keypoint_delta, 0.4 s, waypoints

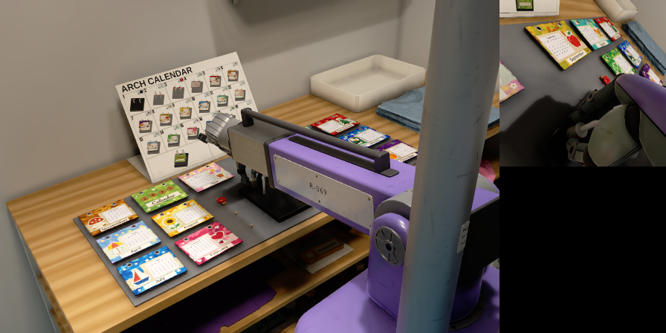R -40 737 1175, 0 100 0, 64 0 77, 21, tips 15 30 122, 24 66 123, 6 66 123, -8 30 75, -18 31 66. Base. Camera 785, -3 51 86, 100 6 0

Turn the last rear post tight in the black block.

R502500498532500497469500506t500500500i500500500m500500500r500501502l500502503 B500500500
